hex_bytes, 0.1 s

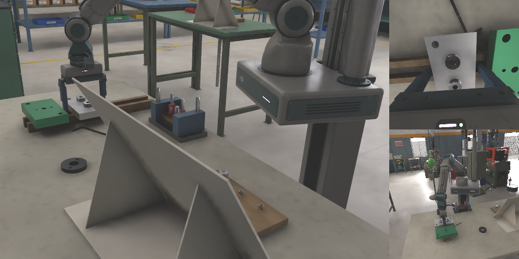R -319 426 1140, 0 100 0, -82 0 -57, 106. Base. Camera 1294, 1 40 92, 100 -3 0

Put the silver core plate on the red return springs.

7FB7FD8008008008004B0800800800
